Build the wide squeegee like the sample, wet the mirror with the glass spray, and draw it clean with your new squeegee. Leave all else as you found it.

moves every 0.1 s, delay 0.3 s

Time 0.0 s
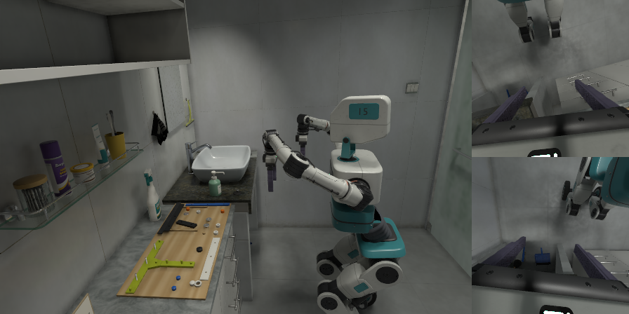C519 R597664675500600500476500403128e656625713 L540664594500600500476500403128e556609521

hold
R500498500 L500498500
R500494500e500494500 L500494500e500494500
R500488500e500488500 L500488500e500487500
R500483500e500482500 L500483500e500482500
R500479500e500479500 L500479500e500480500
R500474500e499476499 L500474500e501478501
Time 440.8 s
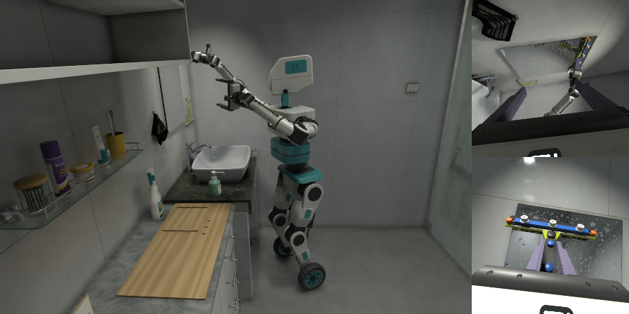C519 R405482744408462510511499599028e503555782 L474546663441489580506401491128e569592575

R498524501499500497500
R498525501500500496500
R498527501
R497528501
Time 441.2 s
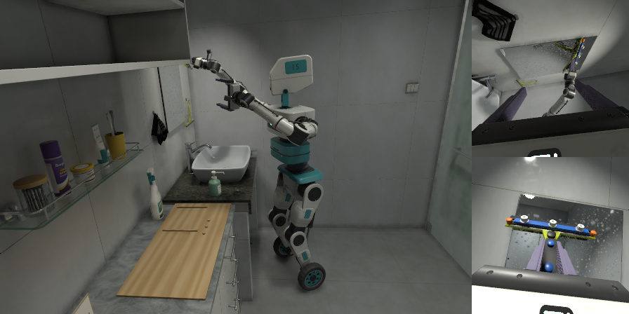C519 R405491744408463510511500599028e503558788 L474546663441489580506401491128e569592575

R497528501499500497500
R498528501
R498528501499500496500
R497528501
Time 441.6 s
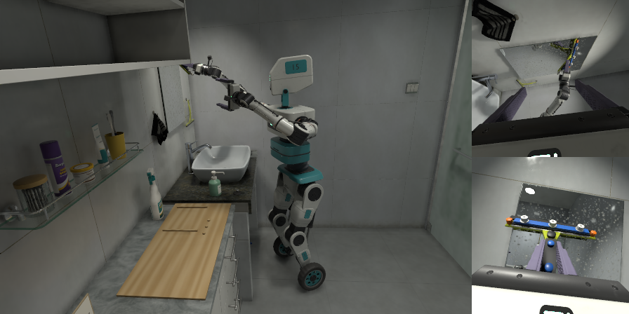C519 R406502744407464510511499599028e502563793 L474546663441489580506401491128e569592575

R497529501500500497500
R497531501500500496500e501507509
R498532502
R498533501499500496500
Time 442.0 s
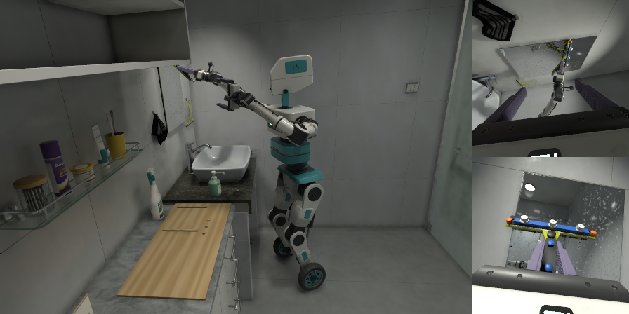C519 R406513744407466510511499599028e501567796 L474546663441489580506401491128e569592575

R497533501499500496500
R497532501
R497533502500500496500
R497534501
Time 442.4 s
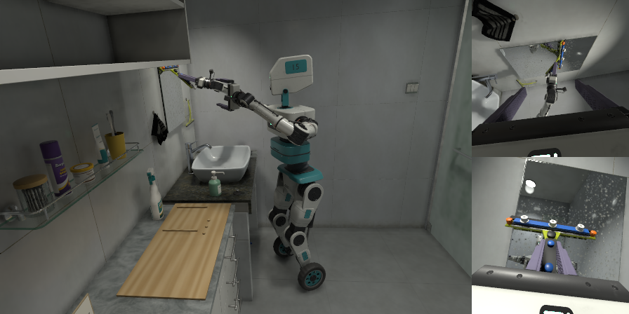C519 R406525744406468511511499599028e501572800 L474546663441489580506401491128e569592575

R497536501499500496500
R498537501499500495500
R498537502e502507506
R497537502499500496500
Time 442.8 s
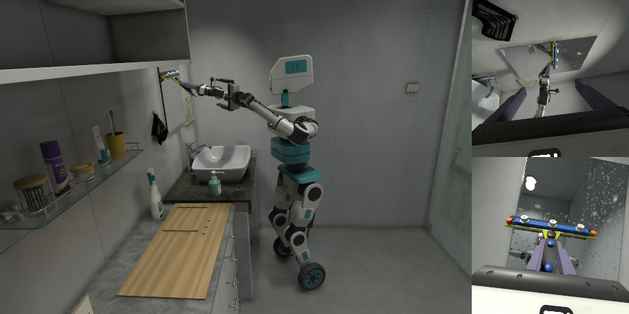C519 R407538744406469510511499599028e501577803 L474546663441489580506401491128e569592575

R497538501499500496500
R497539501499500495500
R497539502500500495500
R497538502500500495500
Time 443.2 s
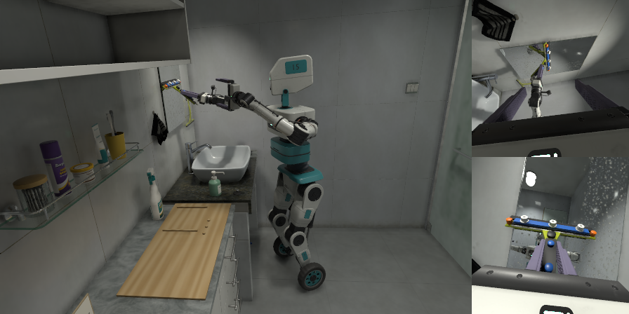C519 R407553744405471511511499599028e501581805 L474546663441489580506401491128e569592575

R497539502499500495500
R497539502499500495500
R497539501499500495500e499508502
R497539501499500495500e499506501
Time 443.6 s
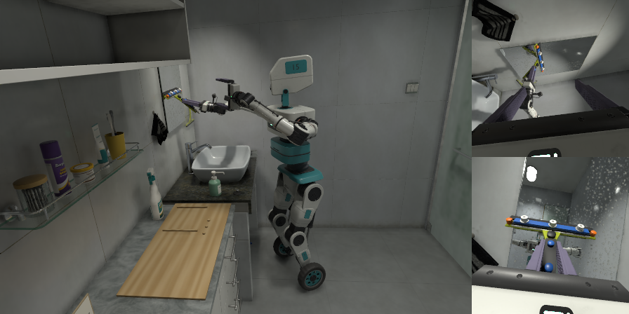C519 R408567744404473511511499599028e500587807 L474546663441489580506401491128e569592575

R497539501499500495500
R497539501499500494500
R497539501
R497540502500500495500
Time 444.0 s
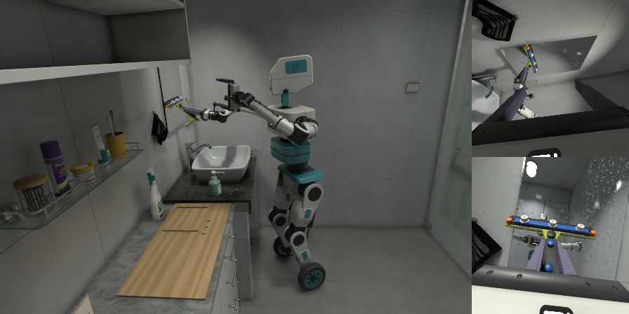C519 R408582744404475511511499599028e499591807 L474546663441489580506401491128e569592575

R497540502500500495500
R497539502499500494500e498507498
R497539502e497507497
R497539502499500495500e497508497 Le498503500
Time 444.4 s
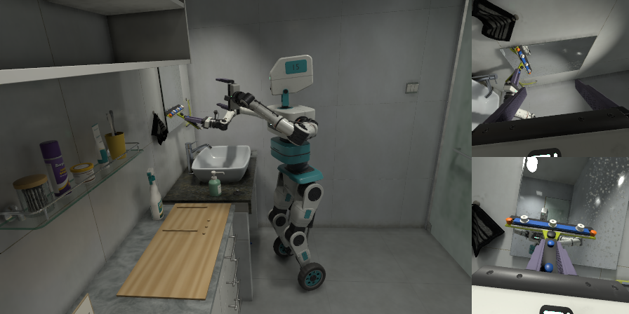C519 R408597744403477511511499599028e497596806 L474546663441489580506401491128e569592575

R498539502499500495500
R498539501499500494500
R498538501
R497536502500500495500
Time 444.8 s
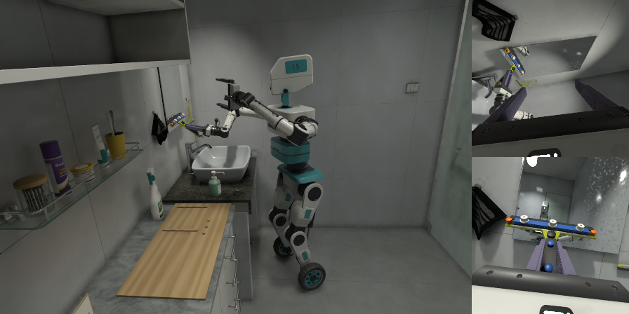C519 R409612744403479511511499599028e496600804 L474546663440489580506401491128e569592575

R497531502
R497523502
R497514502499500496500
R497508502
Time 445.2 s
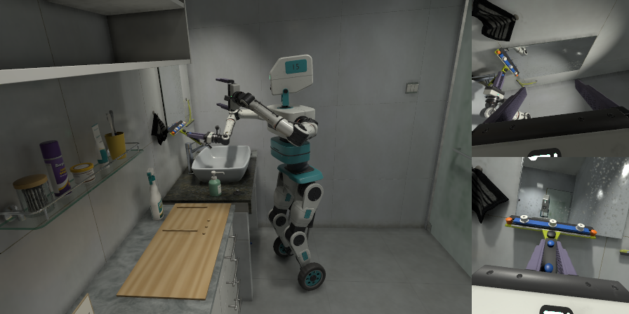C519 R409626744402481511511499599028e494605802 L474546663441489580506401491128e568593575

hold
hold
hold
R499504502
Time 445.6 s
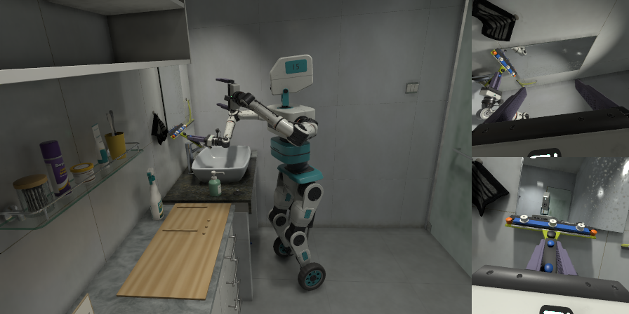C519 R409631744402482511511499599028e493608801 L474546663441489580506401491128e568593575

R501503502
R506501501
R513494499
R517490499e501495502
R516484499
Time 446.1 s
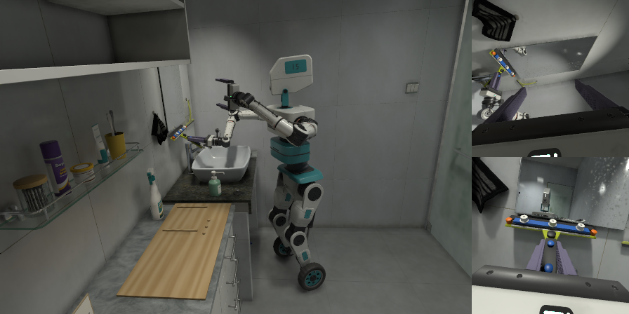C519 R409632744402486511511499599028e494608801 L474546663441489580506401491128e568593575

R513476499500500502500
R511469499500500503500
R507460500
R503453499501500503500
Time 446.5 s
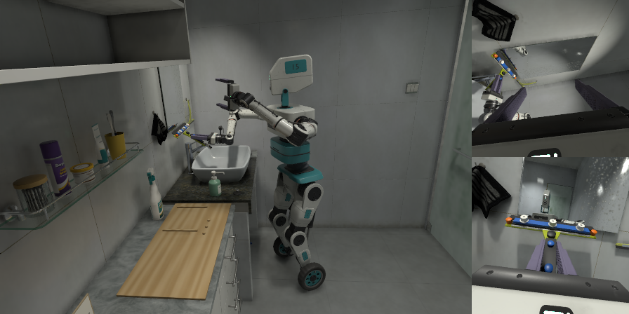C519 R416628743402486511511500599028e495606803 L474546663441489580506401491128e568593575

R501448500501500504500e506481507
R500446501500500505500
R500445503
R500445506500500504500
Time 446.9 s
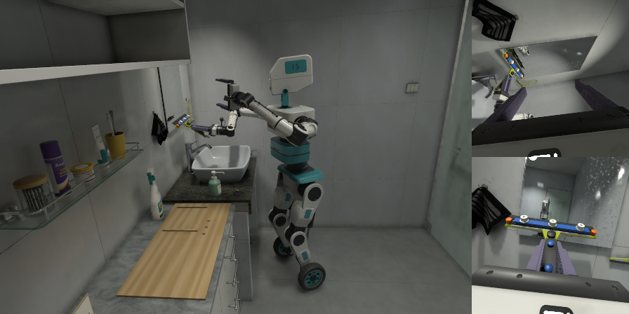C519 R418610743402484511511499599028e497601807 L474546663441489580506401491128e568593575

R501445509500500504500
R501446513501501504500
R501446514501500504500e513487510
R501446514500500504500
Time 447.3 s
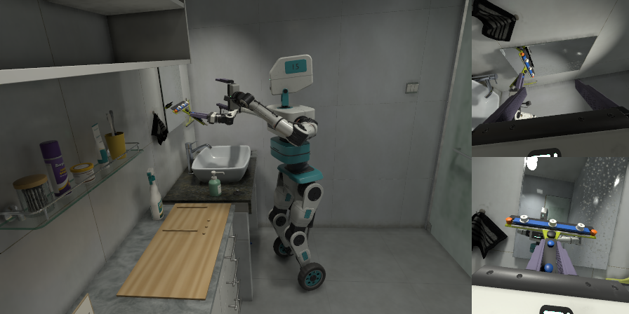C519 R418586745403480510511499599028e501593810 L474546663441489580506401491128e568593575

R502445514500500504500
R502446514500500504500
R502446515500501504500
R502446514500501504500
